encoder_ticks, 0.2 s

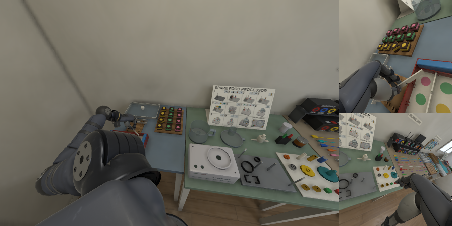R joints 82 41 -59 113 -121 100 -120, 541 -155 352, 0 0 -100, 100 0 0, 96, tips 15 -12 123, 21 106 124, 4 106 125, -13 107 122, -28 104 102. L joints -46 29 66 100 79 -67 -42, 194 628 77, 4 -1 -100, -99 -11 -4, 0, tips 15 -41 124, 23 -53 126, 6 -54 125, -10 -43 56, -22 -42 51. Torso joints 760. Base. Head 54 41. Camera 99 68 659, 44 61 -66, 81 -59 0
2977,2514,1371,3335,668,3184,686,96,15,-12,123,21,106,124,4,106,125,-13,107,122,-28,104,102,1521,2381,2802,3184,2950,1285,1569,0,15,-41,124,23,-53,126,6,-54,125,-10,-43,56,-22,-42,51,760,0,0,2048,2664,2519

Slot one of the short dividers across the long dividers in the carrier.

2977,2514,1371,3336,668,3184,686,96,15,-12,123,21,106,124,4,106,125,-13,107,122,-28,104,102,1504,2371,2811,3188,3013,1246,1469,0,17,-56,117,22,-45,122,5,-45,121,-11,-43,56,-22,-42,51,760,0,0,2048,2664,2519
